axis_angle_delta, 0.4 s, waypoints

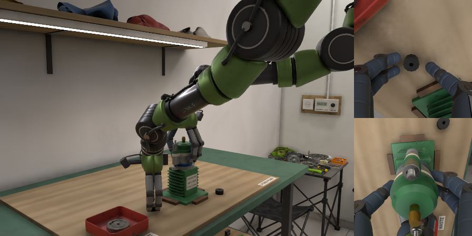R 642 4 137, 0 -1 -100, -100 -3 0, 49, tips 0 -33 145, 12 33 146, -12 33 147. L 641 134 34, 0 0 -100, 77 -64 0, 38, tips 0 28 145, 12 -27 146, -12 -27 146. Base. Camera 60 715 366, 64 -76 -12, -76 -65 0

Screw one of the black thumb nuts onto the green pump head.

right position: 0.0 0.0 0.0; rotation: -0.24 -0.97 -0.06 0.1; gripper: 3.4; thumb: 0.0 2.0 -0.5; index: 0.0 -1.9 -0.4; middle: 0.0 -1.7 -0.3
left position: 0.0 0.0 -0.5; rotation: 0.91 -0.31 0.27 0.1; gripper: 2.4; thumb: 0.0 -0.7 0.0; index: 0.0 0.8 0.0; middle: 0.0 0.8 0.0
base: 0.0 0.0 0.0
